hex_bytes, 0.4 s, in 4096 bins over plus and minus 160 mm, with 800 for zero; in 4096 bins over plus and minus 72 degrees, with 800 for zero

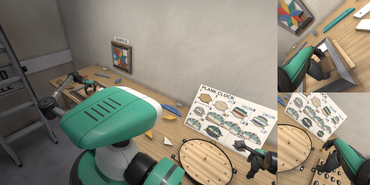R 469 583 312, 0 100 0, 64 0 77, 65, tips 15 7 125, 24 87 125, 6 87 125, -10 40 66, -22 40 59. L -394 710 1025, 0 100 0, -65 0 -76, 51, tips 14 -9 124, 23 -74 125, 6 -74 125, -10 -43 56, -22 -41 51. Base. Camera 764, 1 57 82, 100 -2 0

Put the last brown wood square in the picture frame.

800800800800800800527800800800800800800800800800800800800800800800803820893800800800A0E80D7FF7FD8008008007FC80C7FC800800800800800800800800800
